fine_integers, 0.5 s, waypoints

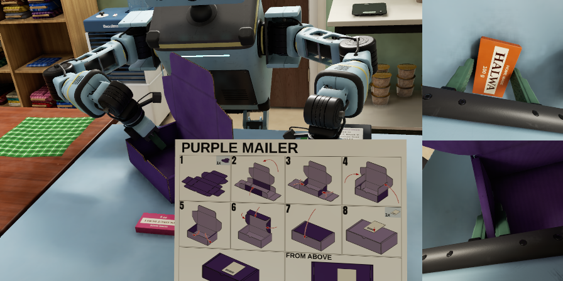R 480 -76 42, -38 32 -87, 70 71 -4, 9. L 639 392 16, 0 0 -100, -85 52 0, 64. Base. Camera 1637 422 695, -85 -25 -47, -23 97 -10
48049,-7617,4182,-10075,-24331,-2152,917,63922,39243,1631,-15395,27367,72,6384,0,0,0

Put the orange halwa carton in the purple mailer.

46914,-5216,4163,-12837,-23226,-2934,147,63925,39249,1608,-15397,27370,77,4713,-3,-5,-2
